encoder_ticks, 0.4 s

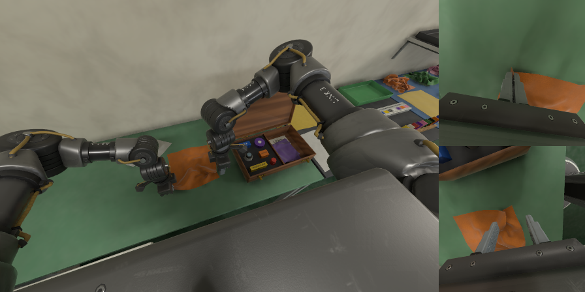R joints 91 14 -113 119 -69 -11 105, 395 -107 130, 0 0 -100, -100 1 0, 54. L joints 75 18 -111 109 -69 -22 89, 397 129 36, 0 -1 -100, 100 -1 0, 2. Torso joints 823. Base. Camera 119 -19 707, 54 -17 -83, -29 -96 0
3078,2202,763,3407,1258,1927,3237,54,2904,2249,782,3286,1258,1802,3063,2,823,0,0,2048

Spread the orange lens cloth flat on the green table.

3078,2204,762,3408,1258,1927,3236,54,2905,2247,783,3287,1257,1803,3065,0,823,0,0,2087
